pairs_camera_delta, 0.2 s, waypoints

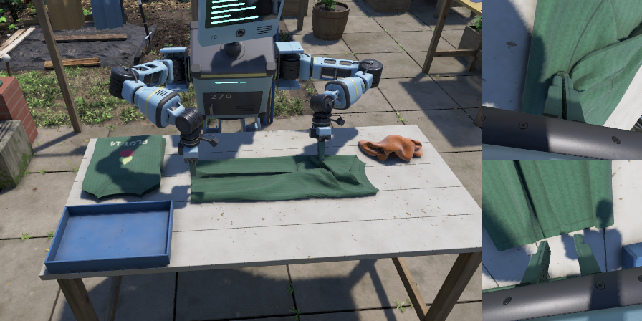R -171 32 1425, -1 78 63, 7 63 -78, 34. L 316 -16 1556, 3 97 23, 6 23 -97, 3. Base. Camera 1798, 0 -78 -63

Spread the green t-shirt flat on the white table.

R: position x=+3 y=+18 z=+9 rotation rx=-0.1 ry=+0.0 rz=+0.0 grip=+3 | L: position x=+0 y=+0 z=+0 rotation rx=-0.1 ry=+0.0 rz=+0.0 grip=-1 | base forward=+0 left=+0 turn_left=+0.0
